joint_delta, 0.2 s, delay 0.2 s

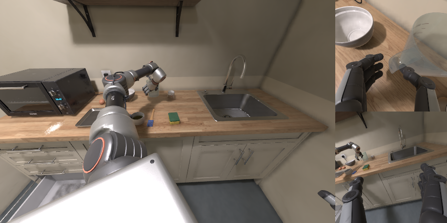R joints 28 29 -15 126 -106 57 -94, 495 -51 1099, 46 88 -13, 86 -48 -19, 126, tips 0 -75 145, 23 74 147, 0 74 147, -23 74 147. L joints -50 96 50 56 -129 81 -13, 394 931 996, -16 67 -72, 97 23 0, 36, tips 0 27 145, 23 -26 147, 0 -26 147, -23 -26 147. Torso joints 646. Base. Head 60 34. Camera 94 77 1394, 41 72 -57, 87 -50 0

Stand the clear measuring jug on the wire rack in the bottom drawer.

L501499500501499501500489t500493500i500507500m500507500r500507500 B500500500
